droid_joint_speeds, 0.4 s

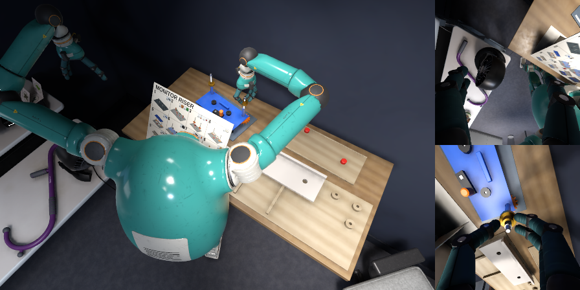R joints 102 69 -77 103 -78 88 -71, 470 -212 1011, 0 0 -100, 60 -80 0, 23, tips 0 -21 145, 12 19 146, -12 20 146. L joints 148 104 -102 104 -61 115 -58, 332 410 1217, -1 -1 -100, 0 -100 1, 126, tips 0 75 145, 12 -74 147, -12 -74 147. Torso joints 466. Base. Camera -335 -225 1876, 53 10 -84, 14 -99 -3

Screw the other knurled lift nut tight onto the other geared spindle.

[-0.07, 0.00, 0.10, 0.01, -0.04, 0.05, -1.98, 0.85, 0.000, 0.008, 0.000, 0.000, -0.007, 0.000, 0.000, -0.006, 0.000, 0.00, 0.00, 0.00, 0.00, 0.00, 0.00, 0.00, 0.00, 0.000, 0.000, 0.000, 0.000, 0.000, 0.000, 0.000, 0.000, 0.000, 0.000, 0.000, 0.000, 0.000]
